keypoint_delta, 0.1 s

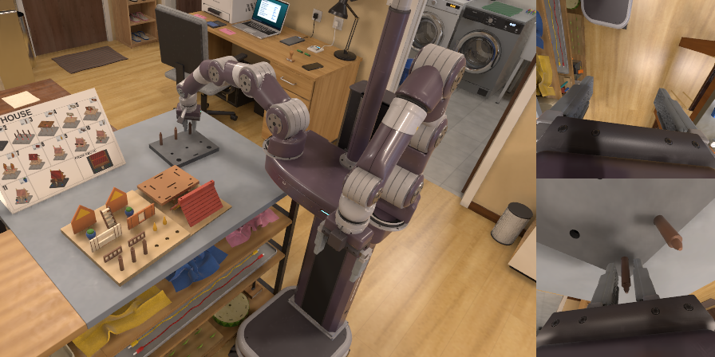R -230 965 1499, 0 97 26, -100 0 1, 26. L 239 715 609, -1 100 0, 71 0 -70, 94. Base. Camera 1013, 7 63 78, 99 -11 0

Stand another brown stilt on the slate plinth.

R500483500 L500500500500500501500500501 B500500500
